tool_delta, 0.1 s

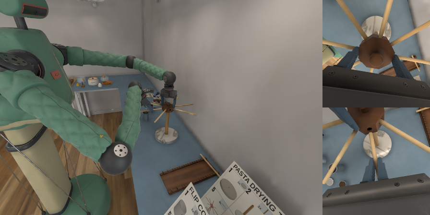R -57 510 910, 49 85 18, 34 0 -94, 9. L 65 495 954, 0 100 -1, 90 -1 -43, 83. Base. Camera 789, 1 48 88, 100 -3 0

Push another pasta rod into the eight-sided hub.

R506500503500499500491 L500500503500500500490 B500500500
